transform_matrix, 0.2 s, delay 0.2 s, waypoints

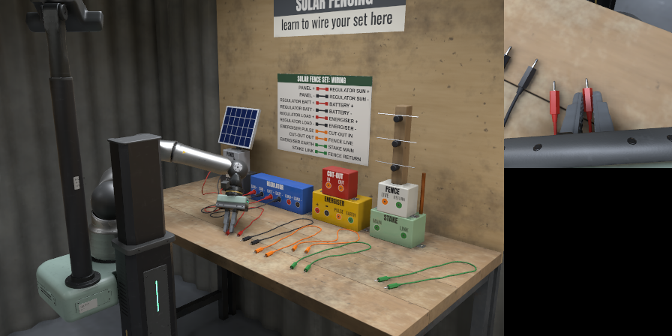R 14 -422 16, -24 44 -87, 87 49 0, 12. Base. Camera -1193 587 630, 71 -66 -24, -68 -73 -1
matrix: -0.427 0.870 -0.245 0.014 0.754 0.492 0.435 -0.422 0.499 0.001 -0.866 0.016; gripper: 0.012
base: 0.000 0.000 0.000

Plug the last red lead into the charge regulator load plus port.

matrix: -0.431 0.868 -0.247 0.013 0.752 0.496 0.435 -0.423 0.500 0.002 -0.866 0.024; gripper: 0.000
